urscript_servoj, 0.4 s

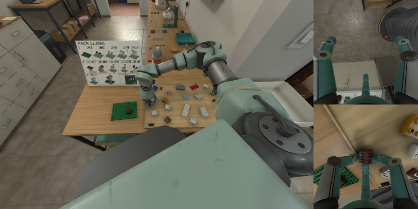R joints 83 35 -105 105 -127 88 37, 462 -159 869, 0 0 -100, -99 -17 0, 21, tips 0 -24 145, 17 14 145, -9 5 141. L joints 17 110 1 121 -103 117 -100, 291 449 1166, 0 0 -100, 0 -100 0, 142, tips 0 82 147, 71 -41 147, -71 -41 147. Torso joints 414. Base. Head -27 56. Camera 88 -31 1437, 50 -25 -83, -45 -89 0
servoj([1.4444, 0.6120, -1.8280, 1.8408, -2.2154, 1.5313, 0.6515]) # right
rq_move(217) # right
set_thumb([0.000, -0.024, 0.145]) # right
set_index([0.017, 0.014, 0.145]) # right
set_middle([-0.009, 0.005, 0.141]) # right
servoj([0.2893, 1.9150, 0.0179, 2.1114, -1.8054, 2.0416, -1.7402]) # left
rq_move(0) # left
set_thumb([0.000, 0.082, 0.147]) # left
set_index([0.071, -0.041, 0.147]) # left
set_middle([-0.071, -0.041, 0.147]) # left
set_torso([0.414])
set_base([0.000, 0.000, 0.0000])
set_head([-0.4681, 0.9777])

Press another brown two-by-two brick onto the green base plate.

servoj([1.4993, 0.5406, -1.8120, 1.8392, -2.1741, 1.5735, 0.6039]) # right
rq_move(242) # right
set_thumb([0.000, -0.012, 0.141]) # right
set_index([0.007, 0.000, 0.139]) # right
set_middle([-0.005, 0.003, 0.140]) # right
servoj([0.2901, 1.9146, 0.0162, 2.1105, -1.8059, 2.0415, -1.7414]) # left
set_base([0.000, 0.000, 0.0004])
